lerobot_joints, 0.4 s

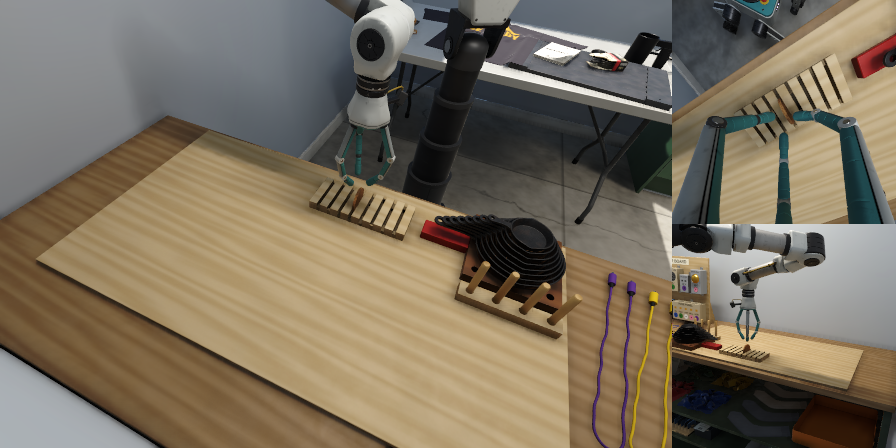R joints 43 87 -72 134 67 -71 57, 347 -397 106, 0 0 -100, 99 -11 0, 32, tips 0 -22 199, 20 11 199, -20 11 200. Torso joints 485. Base. Camera 916 -596 596, -66 18 -73, 20 98 6
{"j1.pos": 43.2, "j2.pos": 87.4, "j3.pos": -72.2, "j4.pos": 134.4, "j5.pos": 67.1, "j6.pos": -71.4, "j7.pos": 56.7, "grip.pos": 18, "thumb_x.pos": 0.0, "thumb_y.pos": -22.2, "thumb_z.pos": 199.5, "index_x.pos": 19.8, "index_y.pos": 11.4, "index_z.pos": 199.4, "middle_x.pos": -19.6, "middle_y.pos": 11.0, "middle_z.pos": 199.6, "t1.pos": 485.2, "forward.pos": 0.0, "left.pos": 0.0, "turn_left.pos": 0.0}

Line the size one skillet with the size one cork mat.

{"j1.pos": 42.2, "j2.pos": 86.6, "j3.pos": -73.0, "j4.pos": 133.1, "j5.pos": 65.9, "j6.pos": -70.2, "j7.pos": 56.5, "grip.pos": 16, "thumb_x.pos": 0.0, "thumb_y.pos": -20.2, "thumb_z.pos": 198.5, "index_x.pos": 17.8, "index_y.pos": 10.4, "index_z.pos": 199.4, "middle_x.pos": -16.6, "middle_y.pos": 10.0, "middle_z.pos": 198.6, "t1.pos": 485.2, "forward.pos": 0.1, "left.pos": -0.1, "turn_left.pos": 0.0}
